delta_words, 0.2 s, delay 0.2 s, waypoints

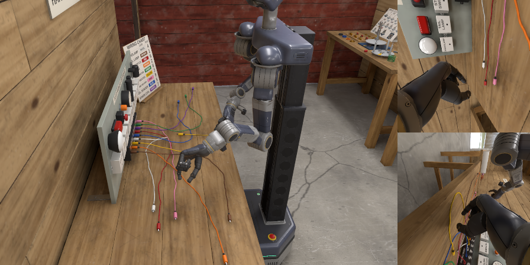R 100 872 1446, -74 64 -22, 28 0 -96, 13, tips 15 27 124, 15 67 125, 6 43 74, -10 40 66, -21 39 59. L -52 763 926, -29 64 -71, 93 0 -38, 12, tips 15 -27 125, 15 -66 125, 6 -44 75, -10 -40 66, -21 -40 59. Base. Camera 1733, 0 52 85, 100 0 0

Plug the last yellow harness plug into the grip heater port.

R left 51 up 40 away 4 cw 5t500499500i500500500m500501499r500500500l500500500 L near 1 cw 1 close 1t500500500i500500500m500500500r500500500l500500500 B500501500
